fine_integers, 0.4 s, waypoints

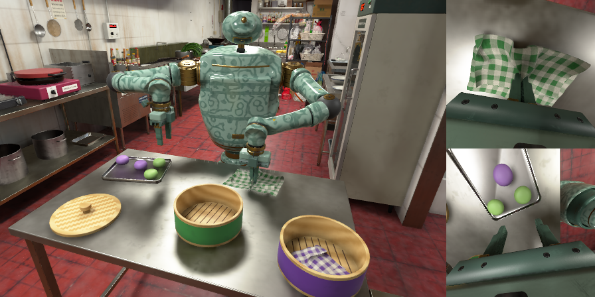R 385 -302 144, 0 0 -100, -96 26 0, 60. L 465 54 14, 0 0 -100, 29 96 0, 2. Base. Camera 1356 -50 554, -91 -2 -42, -2 100 1
38530,-30181,14407,-19042,24970,14,5960,46540,5367,1432,-4646,-31023,-10,239,0,0,0

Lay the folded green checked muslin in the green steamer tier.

38566,-30160,14431,-19043,24971,19,5960,47206,5190,4934,-4639,-30943,-89,11,-2,-3,3
